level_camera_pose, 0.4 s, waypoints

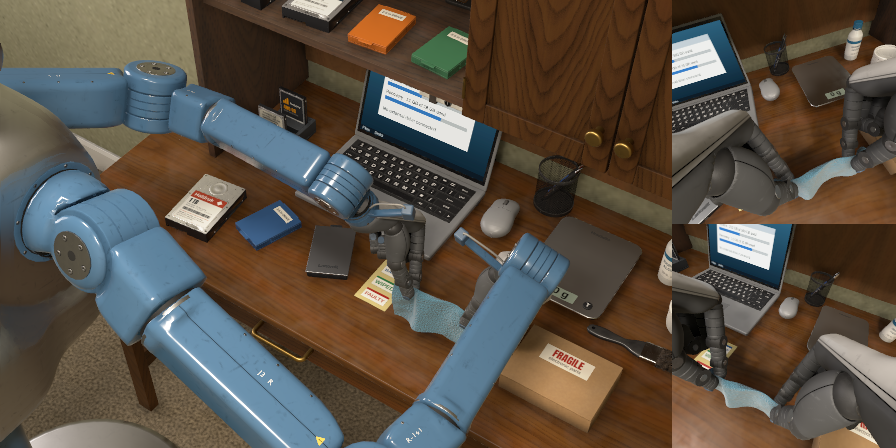R 200 1343 1071, -44 90 -3, 49 27 83, 0, tips 21 55 177, 24 75 179, 9 65 89, -15 62 79, -32 60 72. L 98 1336 1135, 16 91 -38, -49 -26 -83, 0, tips 22 -55 177, 23 -75 179, 9 -64 89, -15 -61 79, -31 -60 72. Camera 2204, -2 72 69, 100 3 0
R550836518456590497549527583000t500500500i500500500m500500500r500500500l500500500 L525834534516591462451474417000t500500500i500500500m500500500r500500500l500500500

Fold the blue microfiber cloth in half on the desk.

Rt502518494i503481493l501500500 Lt504464485i507536483r500499500l501501500
